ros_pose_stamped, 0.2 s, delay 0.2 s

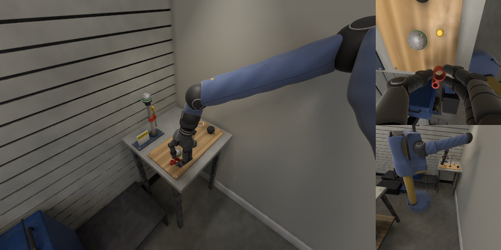R 583 159 849, -10 23 -97, -55 -82 -14, 20, tips 0 -22 176, 15 19 178, -15 22 178. Base. Head 11 40. Camera 140 14 1463, 75 15 -65, 20 -98 0
pose: {position: {x: 0.5828, y: 0.1593, z: 0.8485}, orientation: {x: -0.951, y: 0.281, z: 0.084, w: 0.098}}
gripper: {position: 0.0198}
thumb: {thumb_x: 0.0000, thumb_y: -0.0218, thumb_z: 0.1760}
index: {index_x: 0.0152, index_y: 0.0194, index_z: 0.1777}
middle: {middle_x: -0.0152, middle_y: 0.0215, middle_z: 0.1778}
base: {forward: 0.0000, left: 0.0000, turn_left: 0.000}
head: {pan: 0.200, tilt: 0.702}

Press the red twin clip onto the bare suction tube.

pose: {position: {x: 0.5807, y: 0.1590, z: 0.8639}, orientation: {x: -0.884, y: 0.394, z: 0.154, w: 0.199}}
gripper: {position: 0.0053}
thumb: {thumb_x: 0.0000, thumb_y: -0.0101, thumb_z: 0.1712}
index: {index_x: 0.0152, index_y: 0.0097, index_z: 0.1745}
middle: {middle_x: -0.0152, middle_y: 0.0116, middle_z: 0.1751}
base: {forward: 0.0001, left: 0.0000, turn_left: 0.000}
